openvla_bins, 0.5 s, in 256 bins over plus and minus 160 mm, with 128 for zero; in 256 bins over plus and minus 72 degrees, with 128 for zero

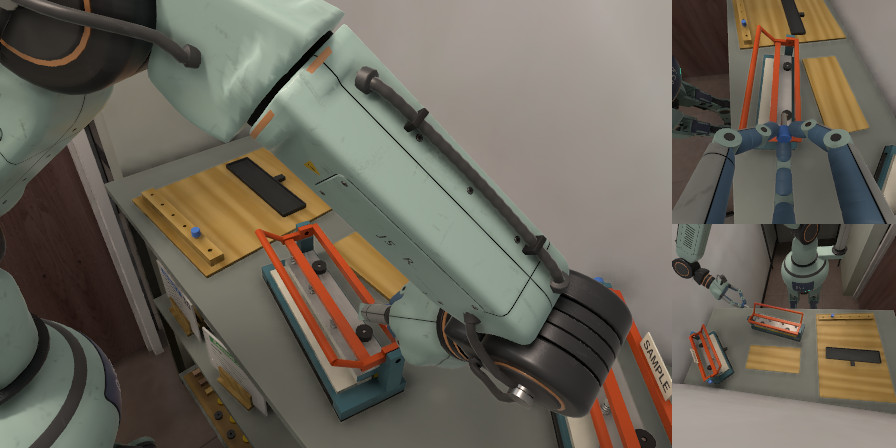R 66 107 536, -31 13 94, 94 16 29, 13, tips 0 -15 146, 13 7 146, -12 7 146. Base. Camera 614, 3 -78 -63

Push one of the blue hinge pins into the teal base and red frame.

158 185 135 150 118 144 0 128 128 128 128 128 128 128 128 128 128 128 128
